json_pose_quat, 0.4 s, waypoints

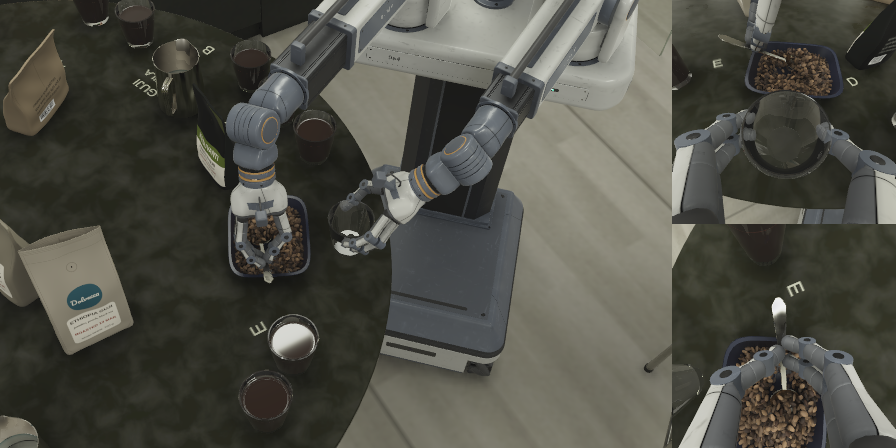R 648 -291 67, 37 15 -92, 41 -91 1, 0, tips 0 -7 144, 12 6 146, -12 5 145. L 545 -160 68, 26 -70 -66, -94 -34 0, 68, tips 0 45 145, 12 -40 147, -12 -40 146. Camera 1418 -26 1297, -57 -11 -81, -24 97 4
{"right": {"position": [0.648, -0.291, 0.067], "rotation": [0.035, -0.957, -0.205, -0.201], "gripper": 0.000, "thumb": [0.000, -0.007, 0.144], "index": [0.012, 0.006, 0.146], "middle": [-0.012, 0.005, 0.145]}, "left": {"position": [0.545, -0.160, 0.068], "rotation": [0.234, 0.748, -0.522, 0.336], "gripper": 0.068, "thumb": [0.000, 0.045, 0.145], "index": [0.012, -0.040, 0.147], "middle": [-0.012, -0.040, 0.146]}}

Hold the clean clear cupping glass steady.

{"right": {"position": [0.646, -0.276, 0.072], "rotation": [-0.011, -0.950, -0.302, -0.078], "gripper": 0.001, "thumb": [0.000, 0.015, 0.131], "index": [0.012, -0.013, 0.136], "middle": [-0.012, -0.011, 0.136]}, "left": {"position": [0.545, -0.160, 0.069], "gripper": 0.053, "thumb": [0.000, 0.023, 0.142], "index": [0.012, -0.021, 0.144], "middle": [-0.012, -0.022, 0.143]}}
